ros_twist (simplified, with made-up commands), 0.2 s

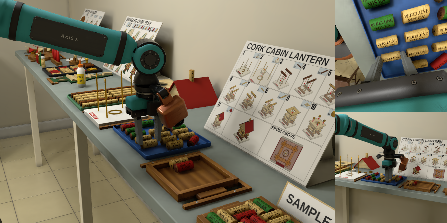R 518 -160 32, 0 0 -100, 100 -6 0, 43. Camera 49 -1037 431, 49 81 -31, 86 -52 0

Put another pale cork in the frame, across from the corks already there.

twist: {linear: {x: -0.002, y: -0.006, z: 0.114}, angular: {x: 0.00, y: 0.00, z: 0.00}}
gripper: {position: 0.039}
